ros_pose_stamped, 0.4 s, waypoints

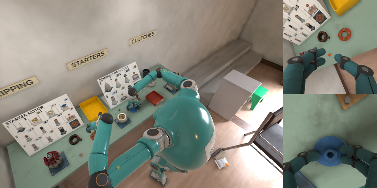R 447 -65 5, 0 0 -100, -70 -72 0, 37, tips 0 -28 129, 12 27 130, -12 26 130. L 444 353 241, 55 16 -82, -61 -59 -52, 19, tips 0 19 145, 12 -17 146, -12 -17 146. Base. Camera -79 554 1087, 39 -56 -73, -82 -58 0
right_pose: {position: {x: 0.4465, y: -0.0648, z: 0.0053}, orientation: {x: 0.927, y: -0.376, z: -0.002, w: 0.000}}
right_gripper: {position: 0.0373}
right_thumb: {thumb_x: 0.0000, thumb_y: -0.0279, thumb_z: 0.1295}
right_index: {index_x: 0.0115, index_y: 0.0266, index_z: 0.1302}
right_middle: {middle_x: -0.0115, middle_y: 0.0265, middle_z: 0.1302}
left_pose: {position: {x: 0.4439, y: 0.3531, z: 0.2413}, orientation: {x: -0.864, y: 0.405, z: -0.226, w: 0.198}}
left_gripper: {position: 0.0187}
left_thumb: {thumb_x: 0.0000, thumb_y: 0.0186, thumb_z: 0.1453}
left_index: {index_x: 0.0115, index_y: -0.0175, index_z: 0.1465}
left_middle: {middle_x: -0.0115, middle_y: -0.0170, middle_z: 0.1461}
base: {forward: 0.0000, left: 0.0000, turn_left: 0.000}

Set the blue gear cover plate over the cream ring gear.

right_pose: {position: {x: 0.4465, y: -0.0649, z: 0.0044}, orientation: {x: 0.927, y: -0.376, z: -0.002, w: 0.001}}
right_gripper: {position: 0.0261}
right_thumb: {thumb_x: 0.0000, thumb_y: -0.0229, thumb_z: 0.1295}
right_index: {index_x: 0.0115, index_y: 0.0196, index_z: 0.1303}
right_middle: {middle_x: -0.0115, middle_y: 0.0199, middle_z: 0.1303}
left_pose: {position: {x: 0.4440, y: 0.3531, z: 0.2413}, orientation: {x: -0.864, y: 0.405, z: -0.226, w: 0.198}}
left_thumb: {thumb_x: 0.0000, thumb_y: 0.0181, thumb_z: 0.1453}
left_index: {index_x: 0.0115, index_y: -0.0174, index_z: 0.1465}
left_middle: {middle_x: -0.0115, middle_y: -0.0167, middle_z: 0.1460}
base: {forward: 0.0000, left: -0.0001, turn_left: 0.000}
